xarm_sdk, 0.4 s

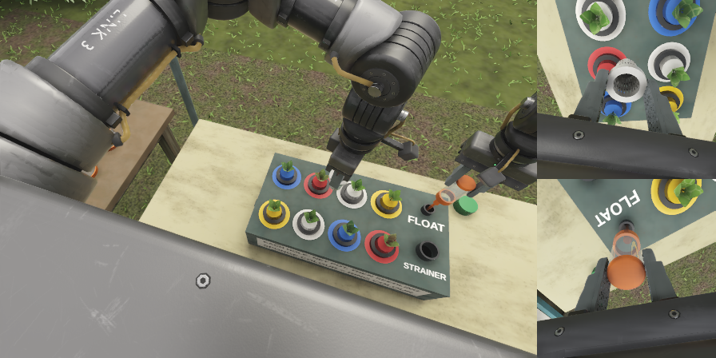R 476 -289 246, 0 0 -100, 30 95 0, 35. L 427 -43 240, 0 0 -100, -96 29 0, 39. Base. Camera 113 20 724, 46 15 -87, 31 -95 0
right.set_servo_cartesian([475.8, -288.9, 246.2, -179.8, 0.1, 162.3])
right.set_gripper_position(271)
left.set_servo_cartesian([426.8, -42.6, 240.0, -180.0, -0.2, -107.0])
left.set_gripper_position(304)
base.move(0.0, 0.0, 0.0)

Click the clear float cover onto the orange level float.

right.set_servo_cartesian([477.1, -290.1, 230.8, -179.9, 0.1, 162.2])
right.set_gripper_position(236)
left.set_servo_cartesian([426.8, -42.8, 239.8, -179.9, -0.2, -107.0])
left.set_gripper_position(283)
